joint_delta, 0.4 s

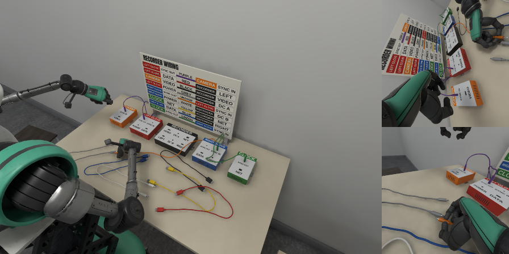R joints 21 25 -45 91 58 -49 3, 408 27 5, -29 40 -87, 80 60 0, 0, tips 18 35 105, 19 55 107, 7 44 72, -10 40 64, -21 40 57. L joints 45 55 -48 106 60 -52 -34, 547 193 179, 43 19 -88, -40 92 1, 10, tips 18 -29 106, 17 -65 108, 6 -43 74, -10 -40 66, -21 -39 60. Torso joints 318. Base. Camera -30 -670 917, 61 36 -70, 49 -87 -1

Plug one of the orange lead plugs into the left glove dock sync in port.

R505509506533493478526501t500503500i500497499m500500496r500500497l500500497 L500500500500500500500501t500500500i500500500m500500500r500500500l500500500
